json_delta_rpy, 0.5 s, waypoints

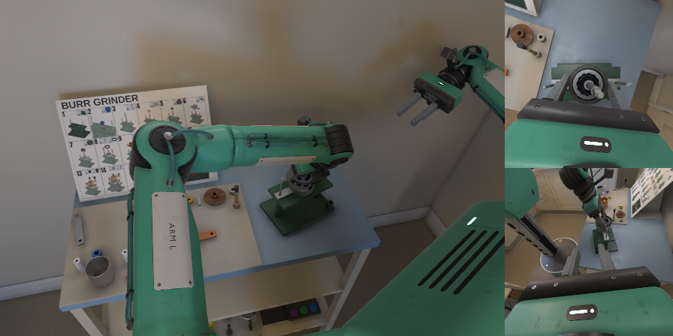R 665 -347 303, -31 82 -47, 93 36 1, 36. L 643 -79 158, 45 8 -89, 17 -98 0, 74. Base. Camera 26 197 841, 69 -15 -71, -18 -98 3

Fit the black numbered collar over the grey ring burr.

{"right": {"position": {"x": -0.2, "y": 0.0, "z": 0.3}, "rotation": {"roll": -0.1, "pitch": 0.0, "yaw": 0.0}}, "left": {"position": {"x": -1.5, "y": 0.1, "z": 1.3}, "grip": 0.77}, "base": {"forward": -0.1, "left": 0.0, "turn_left": 0.0}}
